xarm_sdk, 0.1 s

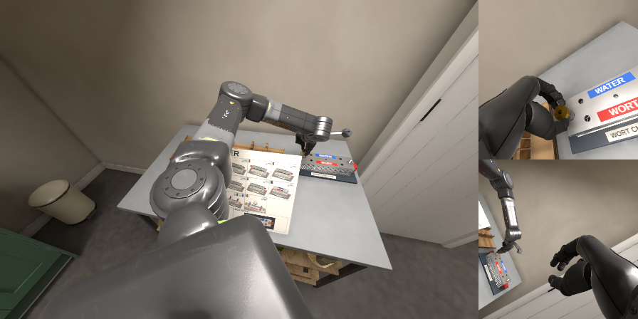R 480 -29 507, 38 55 -74, -9 82 56, 14, tips 15 32 124, 24 61 126, 6 61 125, -10 40 66, -21 39 60. L 529 475 109, 3 0 -100, -50 -87 -2, 22, tips 15 -27 124, 24 -64 126, 7 -64 125, -10 -43 56, -22 -42 51. Base. Head 67 44. Camera 44 77 624, 25 66 -71, 92 -39 -4
right.set_servo_cartesian([480.5, -29.2, 506.9, 143.1, 21.5, 170.9])
right.set_gripper_position(122)
right.move_thumb(15.3, 32.4, 124.4)
right.move_index(24.2, 60.9, 125.8)
right.move_middle(6.2, 61.5, 125.0)
right.move_ring(-9.9, 40.5, 65.9)
right.move_little(-21.0, 38.8, 59.8)
left.set_servo_cartesian([528.8, 474.7, 109.2, -179.1, -1.2, -29.8])
left.set_gripper_position(195)
left.move_thumb(15.3, -26.8, 124.1)
left.move_index(24.2, -63.6, 125.5)
left.move_middle(6.8, -64.1, 125.4)
left.move_ring(-10.5, -43.1, 55.7)
left.move_little(-22.0, -41.6, 50.7)
base.move(0.0, 0.0, 0.0)
head.move(67.1, 44.4)

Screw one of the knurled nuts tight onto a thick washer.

right.set_servo_cartesian([480.6, -29.3, 506.8, 143.1, 21.5, 170.9])
right.move_thumb(15.3, 32.5, 124.4)
right.move_ring(-10.0, 40.7, 66.1)
right.move_little(-20.7, 38.8, 59.8)
left.set_servo_cartesian([528.4, 474.9, 106.5, -179.0, -1.2, -29.8])
left.set_gripper_position(62)
left.move_thumb(17.5, -45.0, 119.0)
left.move_index(22.8, -54.2, 123.0)
left.move_middle(6.4, -55.5, 121.8)
left.move_ring(-10.7, -43.4, 55.5)
left.move_little(-21.6, -41.6, 50.6)
base.move(-0.1, 0.1, 0.0)
